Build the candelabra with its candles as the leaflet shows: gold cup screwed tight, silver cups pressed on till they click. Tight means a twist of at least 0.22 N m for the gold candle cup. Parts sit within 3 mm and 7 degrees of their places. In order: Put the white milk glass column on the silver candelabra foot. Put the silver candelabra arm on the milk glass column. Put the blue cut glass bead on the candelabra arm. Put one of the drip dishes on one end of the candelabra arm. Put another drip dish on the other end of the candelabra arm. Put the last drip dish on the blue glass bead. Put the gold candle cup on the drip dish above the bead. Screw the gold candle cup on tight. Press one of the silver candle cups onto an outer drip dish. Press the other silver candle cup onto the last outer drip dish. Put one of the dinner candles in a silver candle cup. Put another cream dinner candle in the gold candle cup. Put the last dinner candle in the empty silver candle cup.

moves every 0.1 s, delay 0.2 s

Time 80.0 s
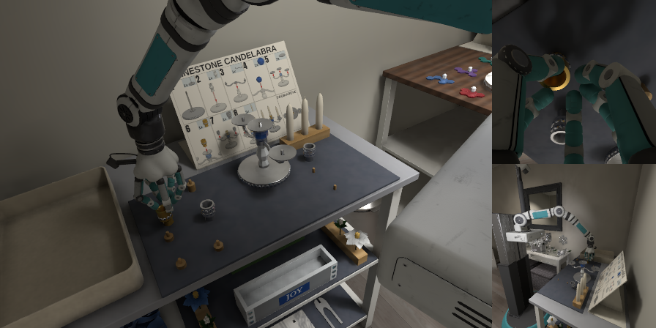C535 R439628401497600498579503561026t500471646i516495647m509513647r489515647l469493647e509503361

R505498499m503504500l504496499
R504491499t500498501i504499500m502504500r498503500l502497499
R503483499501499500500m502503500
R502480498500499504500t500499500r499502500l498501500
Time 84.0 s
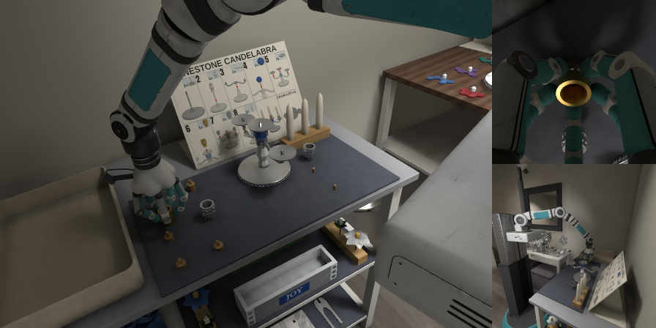C535 R438633395500600500576500564033t500475647i523492646m514520647r485520647l476492647e507504358

Rt500508497i492503496m493491496r506493496l510504496
R502498499t500509496i491503495m492490495r507491495l512504495
R502489500500498500500
R503478501500494500500t500507497
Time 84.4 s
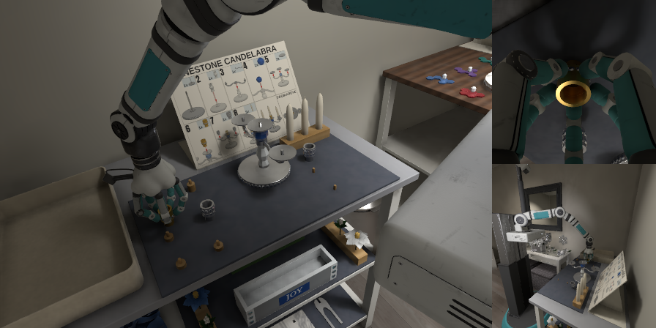C535 R438633395500600500576500564031t500477646i521493646m514518646r486520646l477493647e507504358

R509472505500481500500
R515471509500468500500
R519472513500461500500t500508497i490504495m492490494r507490495l512503494
R522473515500460500500t500509496i489504494m491489493r508489494l514504493
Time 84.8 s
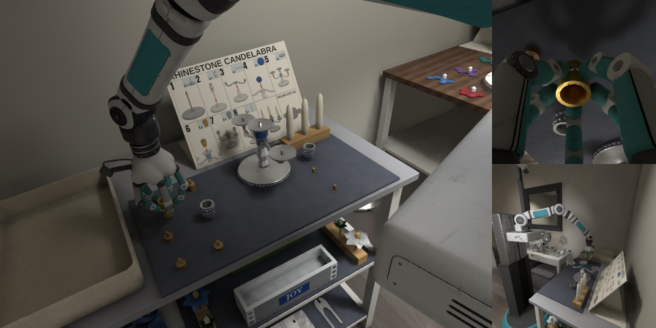C535 R440624396500600500562500578031t500477646i521493646m514518646r486520646l477493647e508498358

R523475515500459500500t500510495i487505493m490487492r509488493l515504492
R524476515500459500500
R524476515500460499500
R524476516500460499500i488504494
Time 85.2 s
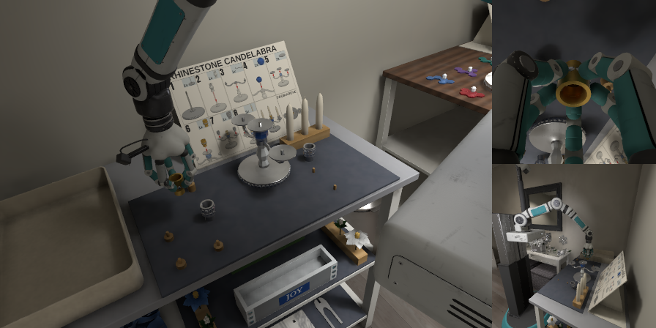C535 R449613403500600500507500600030t500477646i521493646m514518646r486519646l477493646e515487360

R524478516500459500500
R525478517500459500500
R526478516500459499500
R526479516500459499500
